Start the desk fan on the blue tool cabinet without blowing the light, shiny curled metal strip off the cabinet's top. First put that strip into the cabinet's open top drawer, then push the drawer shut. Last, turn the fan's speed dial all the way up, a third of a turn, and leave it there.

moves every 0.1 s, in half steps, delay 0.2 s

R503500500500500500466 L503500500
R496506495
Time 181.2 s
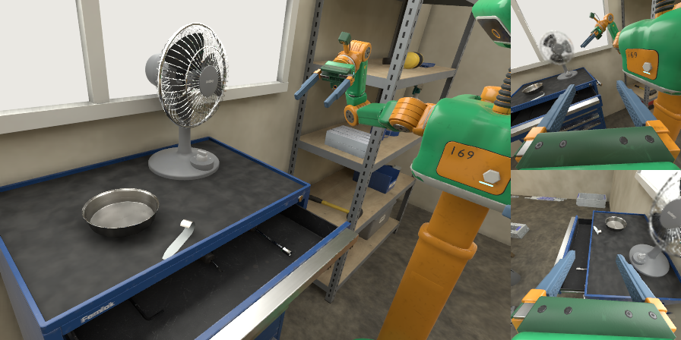C526 R539544447442550436427502568080e589562499 L611558358451508587587511548080e682563335

R484514485501498502500
R467528468504498502500 L501500502
R451542450508498503500
R440552441508498503500
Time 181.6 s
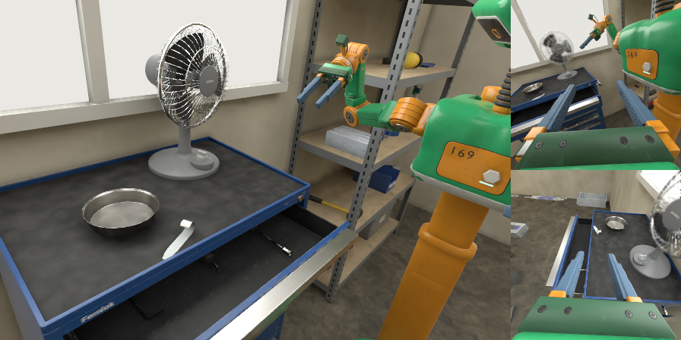C526 R535547444442550436426501567046e589562499 L612558358451508587587511548080e682563335

R435556438508496503500
R435558438510496505500
R435558438510498505500e456480486
R436556439510498505500e446478478
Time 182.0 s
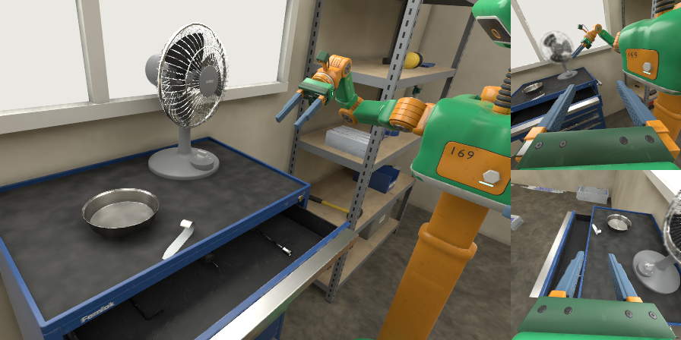C526 R521559430444554437424495565046e583559497 L611558358451508587587511549080e682563335

R434554440508498506500
R433556439508498506500
R435556438510496505500
R435556438510496505500
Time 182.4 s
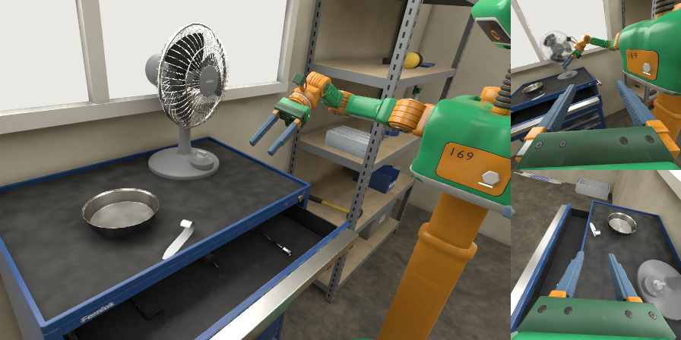C526 R504573414444557440422489562046e570553491 L611558358450508587587511549080e682564335

R433554439509498508500
R434552440509498508500
R436552442508498506500e449478414
R447542451507498505500e460484421
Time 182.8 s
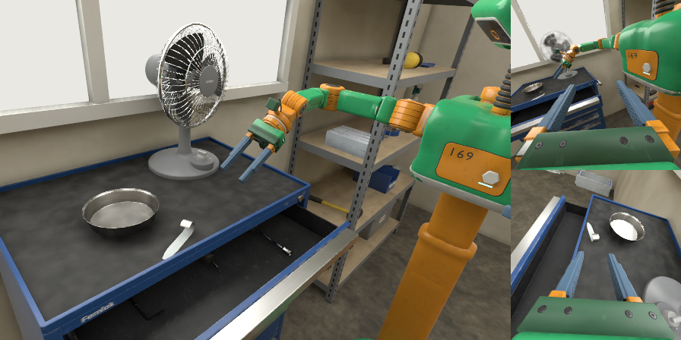C526 R492584402444559442421483559046e557547478 L611558358450508587587511549080e682564335

R463528466504498505500
R480514483503500503500
R493502495
R500498500
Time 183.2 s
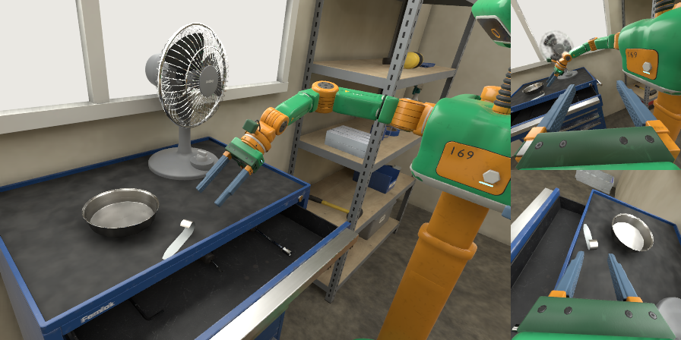C526 R483591394444560443420480557046e551545465 L611558358451508587587511549080e682563335

hold
hold
hold
hold
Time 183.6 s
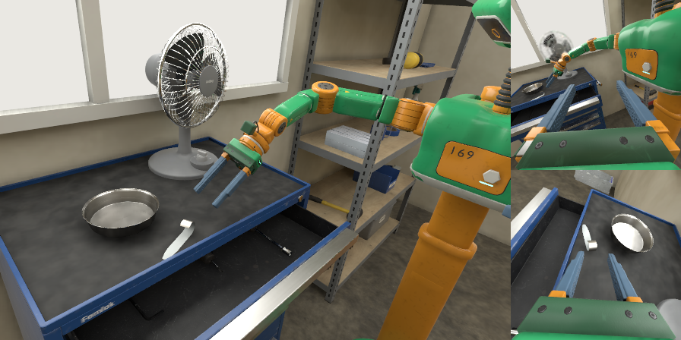C526 R483591394444560443420480557046e551545465 L611558358451508587587511548080e682563335

R504498502
hold
hold
hold
R498506491
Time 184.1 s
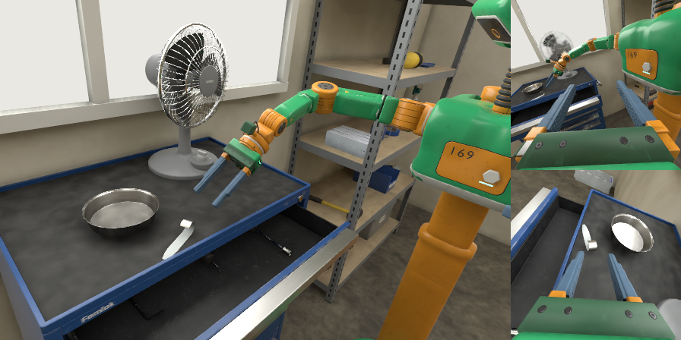C526 R483591394444560443420480557046e551545465 L611558358451508587587511548080e682563335

R491516481499504498500
R481528469497506497500
R474536459496508495500
R474534461497506497500
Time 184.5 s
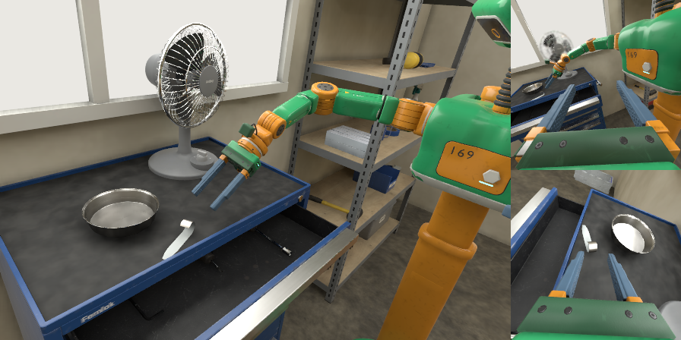C526 R481594391444560444421481558046e550546459 L611558358451508587587511548080e682563335

R479528470499504498500
R487518482
R492510491498502501470
R496506495
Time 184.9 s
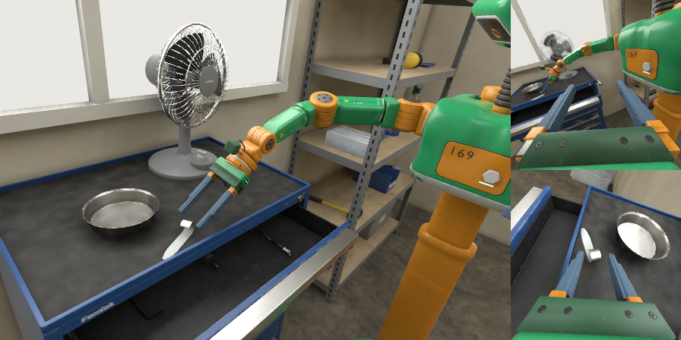C526 R475601383444561445423484561046e549551447 L611558358451508587587511549080e682563335

R500506497
R502502499
hold
hold
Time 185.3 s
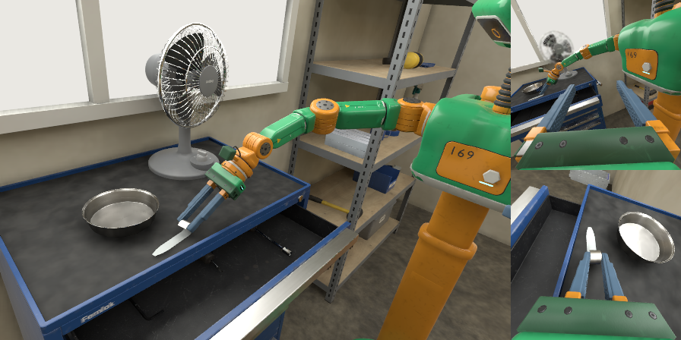C526 R474602382443560444423484562020e549553445 L611558358451508587587511548080e682563335

R504500502500500500494
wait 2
R505486503
R511472504500500497500
R527456492497502497500
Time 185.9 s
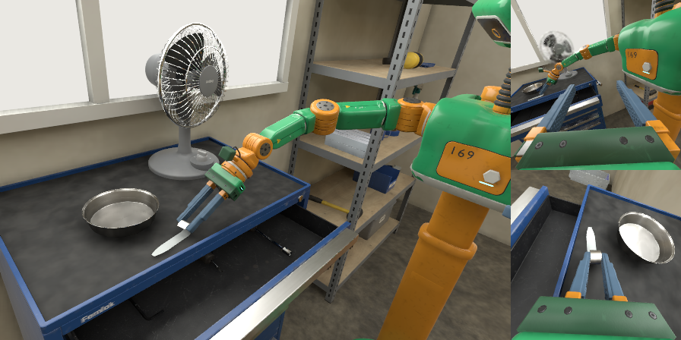C526 R474602382443560444423484562020e549552445 L611558358451508587587511548080e682563335

R548452476495502494500
R565472456492504491500
R575500440491504489500
R577512433489504491500
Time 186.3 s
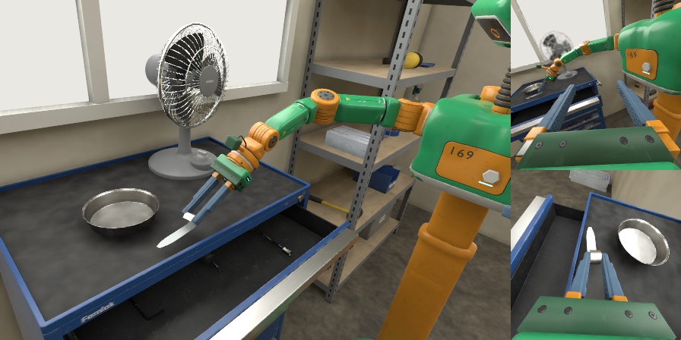C526 R480594379444561444424488563020e548545449 L611558358451508587587511548080e682563335

R572514437491504489500e501498470
R556510451492502491500
R536506471495500494500
R519504489
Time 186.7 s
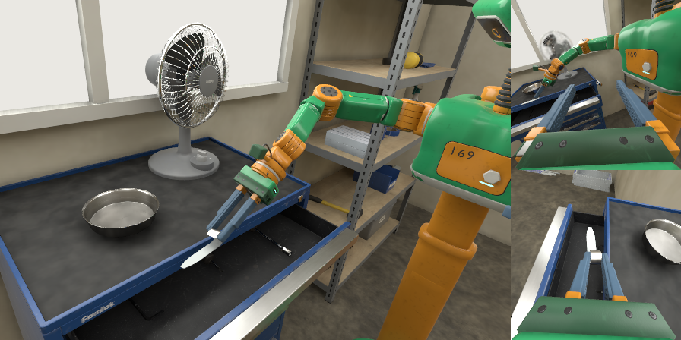C526 R495596365446561442425497567020e549544444 L611558358451507587587511548080e682563335

hold
R504500502499500498500
hold
R501502502
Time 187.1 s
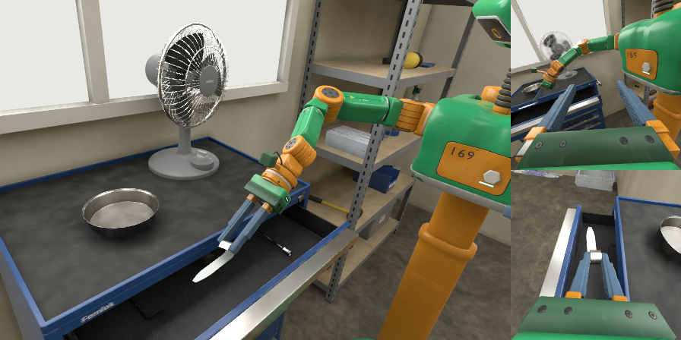C526 R498597362448562441425500566020e549544444 L611558358451508587587511548080e682563335

R503514503
R504532502
R504558502
R506582500501500502500
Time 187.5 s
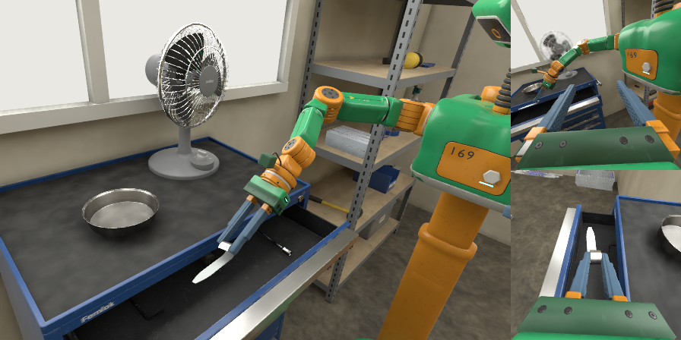C526 R498600362448562441425500567020e549546443 L611558358451508587587511548080e682563335

R506594500
R506594500500498500500
R507576502
R505556503
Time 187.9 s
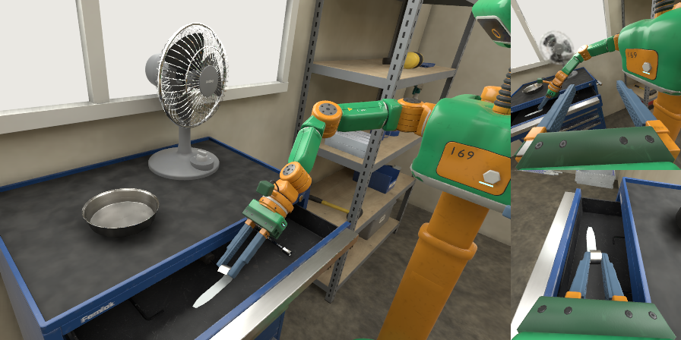C526 R499617362448562441425500566020e550558439 L611558358451508587587511549080e682563335

R504538502
R504526502501500502520
R504514505
hold
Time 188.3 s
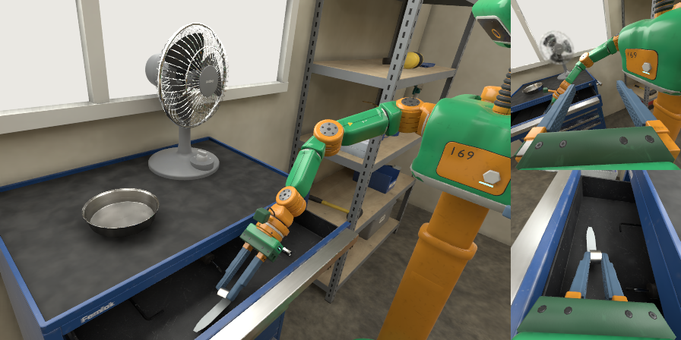C526 R499629362448562441425501566020e553565435 L611558358451508587587511548080e682563335

hold
hold
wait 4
R504498505
hold
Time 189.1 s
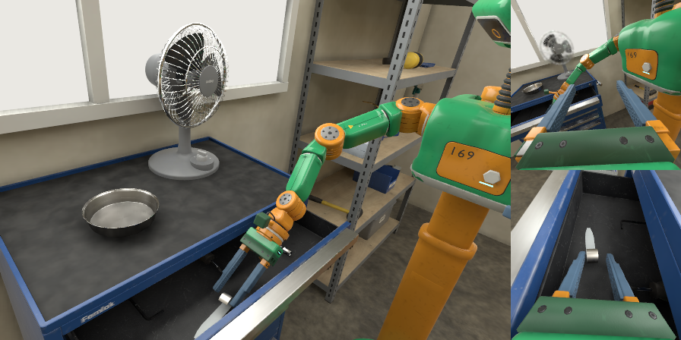C526 R499630362448562441425500566040e553566435 L611558358451507587587511548080e682563335

hold
hold
R504484502
R504462502503500497500e487460501
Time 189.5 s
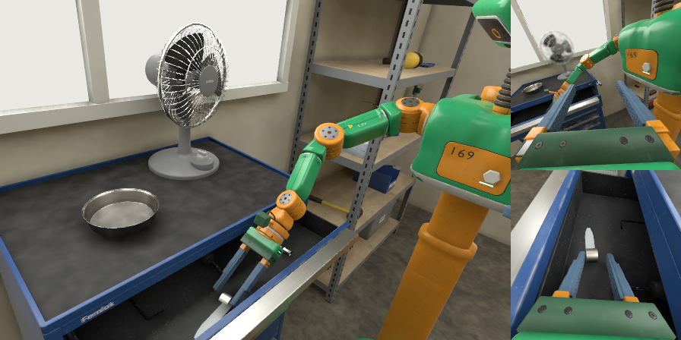C526 R499630362448562441425500566040e553566436 L611558358451508587587511548080e682563335

R503432503507502496500e482430500
R505412503512504495460
R525414502519504491500
R550430496525504489500
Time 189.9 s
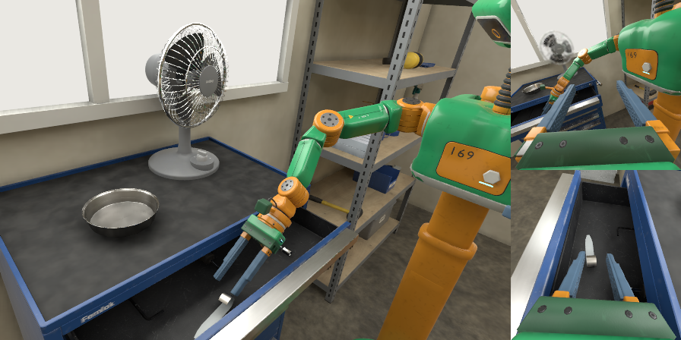C526 R499617362448566445426498567036e550553437 L611558358451507587587511548080e682563335

R577462488531502486500
R593488482535504485500
R602500480535504485500
R605502480535504485500
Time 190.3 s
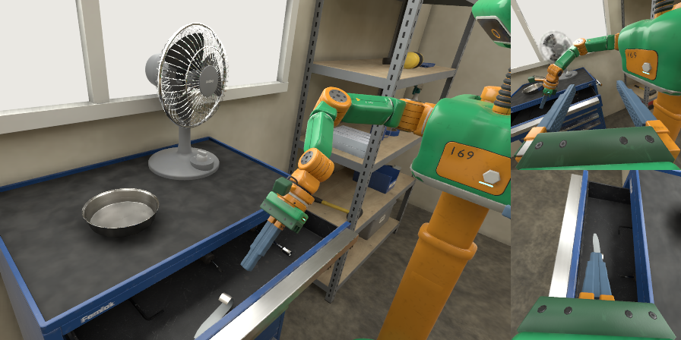C526 R516607360454582465427488568000e551542431 L611558358451507587587511548080e682563335

R603500481535504485500
R602504483535504485500
R592524486532504485500
R574546491525504486500
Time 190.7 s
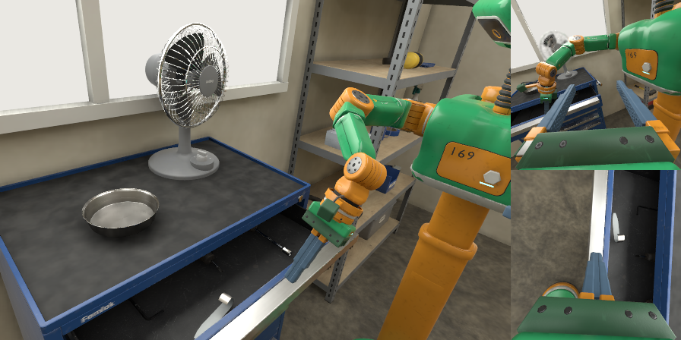C526 R535608356461591486428479566000e560540415 L612558358451507587587511548080e682563335

R531550508515502492500
R488542526
R463524540
R453508547
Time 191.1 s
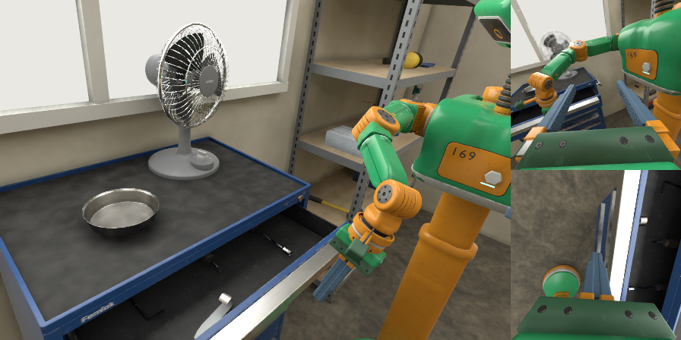C526 R542618356466594498428475564000e566547408 L612558357451507587587511549080e682563335

R446500553e466486540 Le496500498
R432498565
R427498572
R426498573
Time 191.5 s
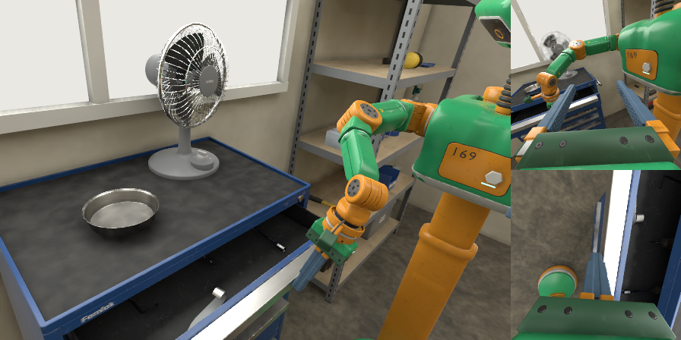C526 R532619366467594497427476564000e558544417 L612558357451507587587511549080e682563335

R433500566
R444500557
R459498544
R470498532
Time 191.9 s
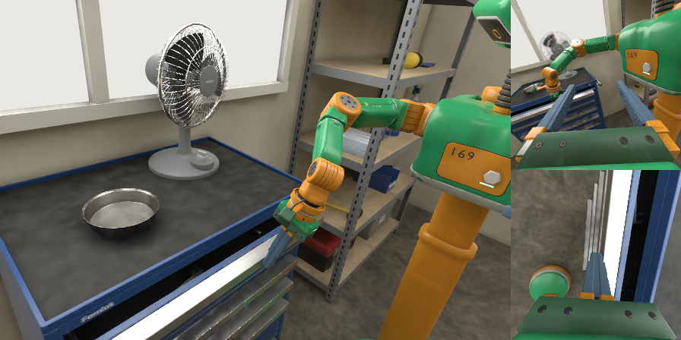C526 R517619379467594497427477564000e553544427 L611558358451508587587511548080e682563335

R477498525
R480498523
R488500516
hold
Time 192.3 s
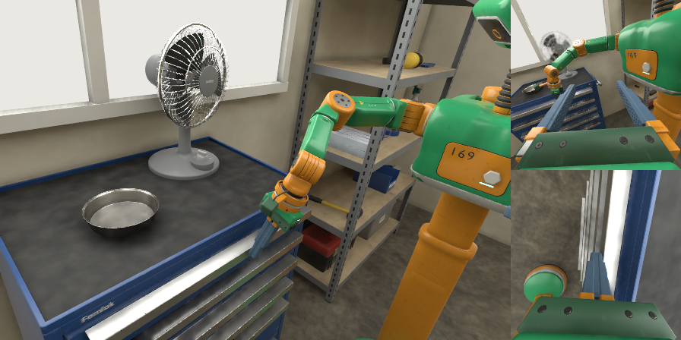C526 R511619384466594497427476564000e551545431 L612558357451507587587511548080e682563335

hold
hold
hold
hold
R504484499497502503500
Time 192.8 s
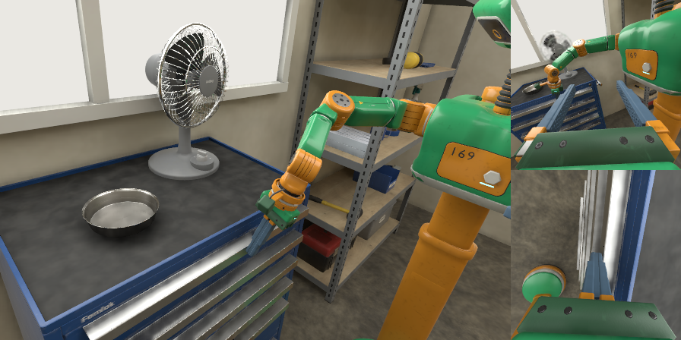C526 R511619385466594497428476564000e551545431 L612558357451507587587511548080e682563335

R509464492493502504500
R515436487488504508500
R518414487485508513540
R512410511480510517540
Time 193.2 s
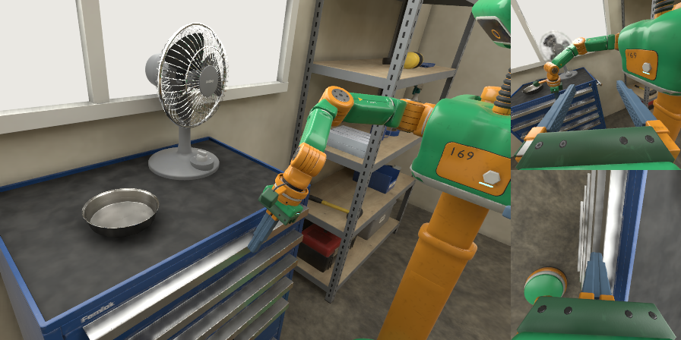C526 R512611383463593493429476567000e551540434 L611558358451507587587511548080e682563335

R499422541476512518540
R481450572478512517528
R470476593479510516500
R465488603481510514500
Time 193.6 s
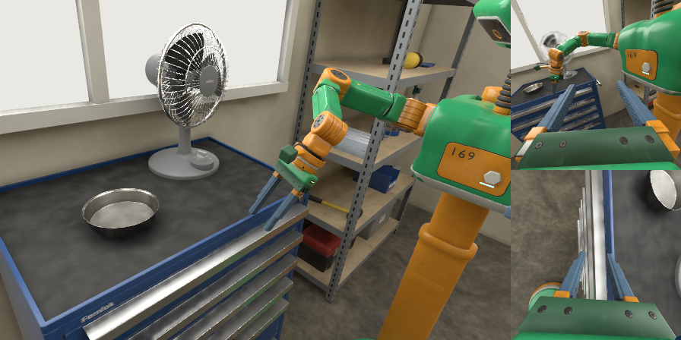C526 R511594392448583481439479576047e550534451 L612558357451507587587511548080e682563335

R465490603481510514500
R465490603483510515500
R468490603483510515500
R468488603483510517500
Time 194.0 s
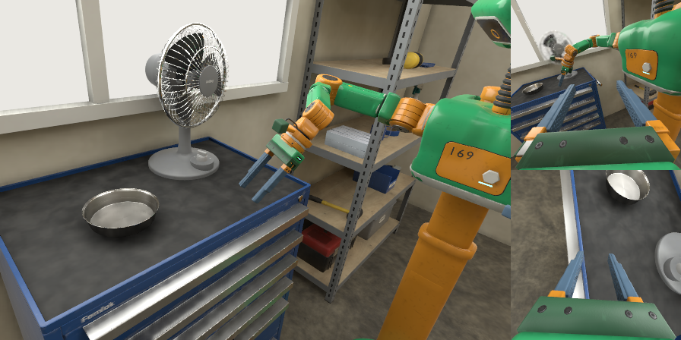C526 R502591414438574473446485583047e556544476 L611558358451508587587511548080e682563335

R465488603483510517500
R463488604482510516500
R463486604482512516500
R465486605483512517500
